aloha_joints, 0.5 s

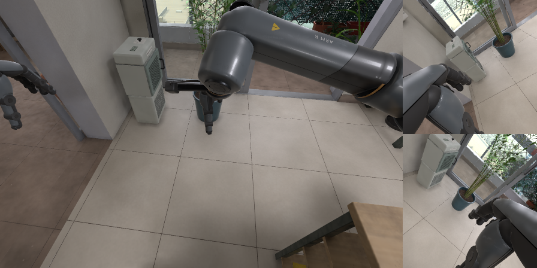R joints 77 53 -55 113 -121 92 -109, 505 -19 973, 0 0 -100, 100 0 0, 96, tips 17 -13 122, 29 106 123, 6 107 125, -18 107 121. L joints 2 66 28 132 69 -97 29, 463 391 1037, 0 0 -100, -100 0 0, 96, tips 17 13 122, 29 -106 123, 6 -107 125, -18 -107 121. Torso joints 563. Base. Head 0 49. Camera 129 0 1315, 66 0 -75, 0 -100 0
[0.041, 1.145, 0.496, 2.307, 1.205, -1.694, 0.498, 1.00, 0.017, 0.013, 0.122, 0.029, -0.106, 0.123, 0.006, -0.107, 0.125, -0.018, -0.107, 0.121, 1.343, 0.917, -0.962, 1.970, -2.108, 1.601, -1.895, 1.00, 0.017, -0.013, 0.122, 0.029, 0.106, 0.123, 0.006, 0.107, 0.125, -0.018, 0.107, 0.121, 0.563, 0.000, 0.000, 0.000, 0.000, 0.850]

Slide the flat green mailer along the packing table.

[0.040, 1.145, 0.498, 2.309, 1.206, -1.695, 0.498, 1.00, 0.017, 0.013, 0.122, 0.029, -0.106, 0.123, 0.006, -0.107, 0.125, -0.018, -0.107, 0.121, 1.343, 0.918, -0.961, 1.972, -2.107, 1.602, -1.894, 1.00, 0.017, -0.013, 0.122, 0.029, 0.106, 0.124, 0.006, 0.107, 0.125, -0.018, 0.107, 0.121, 0.563, 0.150, -0.005, -0.070, 0.001, 0.850]
